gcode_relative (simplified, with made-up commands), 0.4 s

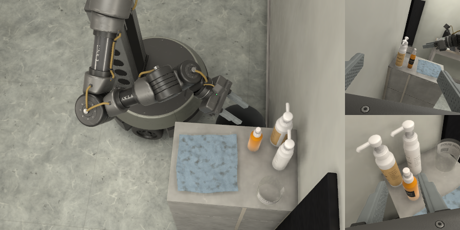R 455 -484 215, 81 -18 -55, -22 -98 0, 46. L 450 39 361, 34 -93 -13, -94 -34 -1, 110. Camera 439 -1023 1404, -14 38 -91, 98 20 -7

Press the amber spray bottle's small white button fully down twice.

T1 G91 G1 X-1.0 Y-0.9 Z-3.3 A0.3 B0.4 C0.0 S45.9
